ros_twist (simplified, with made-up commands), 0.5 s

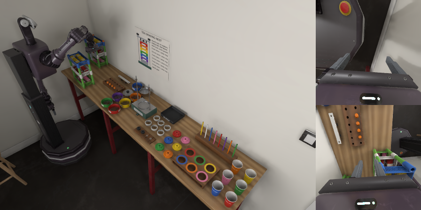R 472 -182 1086, 0 0 -100, -99 15 0, 34. L 74 293 393, 0 0 -100, 0 100 0, 110. Base. Camera -569 -1814 2101, 58 48 -66, 63 -78 0

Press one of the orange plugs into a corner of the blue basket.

right_twist: {linear: {x: 0.076, y: -0.132, z: -0.165}, angular: {x: 0.00, y: 0.00, z: 0.03}}
right_gripper: {position: 0.034}
left_twist: {linear: {x: 0.000, y: -0.001, z: 0.000}, angular: {x: 0.00, y: 0.00, z: 0.00}}
left_gripper: {position: 0.110}
cmd_vel: {linear: {x: 0.000, y: 0.000}, angular: {z: 0.000}}
